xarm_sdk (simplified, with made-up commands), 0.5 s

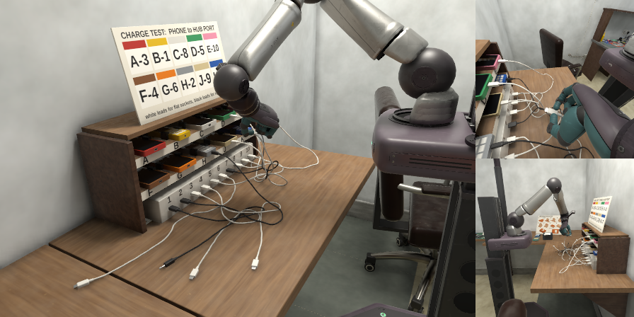R 459 72 179, 38 -32 -87, -65 -76 0, 2, tips 18 34 106, 19 57 108, 7 45 63, -10 43 57, -21 42 52. Base. Camera 111 922 479, 40 -84 -37, -91 -41 -5
arm.set_servo_cartesian([458.9, 71.7, 178.7, 179.8, -29.8, -40.1])
arm.set_gripper_position(18)
arm.move_thumb(18.0, 34.3, 106.2)
arm.move_index(18.9, 57.4, 107.9)
arm.move_middle(6.7, 45.2, 63.4)
arm.move_ring(-9.9, 42.8, 56.6)
arm.move_little(-21.4, 41.8, 51.7)
base.move(0.0, 0.0, 0.0)

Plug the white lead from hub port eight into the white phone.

arm.set_servo_cartesian([563.4, 78.9, 192.0, 179.8, -30.2, -21.6])
arm.set_gripper_position(1)
arm.move_thumb(19.0, 42.7, 102.2)
arm.move_index(20.1, 48.9, 103.4)
arm.move_middle(6.7, 45.1, 62.8)
arm.move_ring(-10.0, 43.3, 55.9)
arm.move_little(-21.5, 41.6, 51.0)
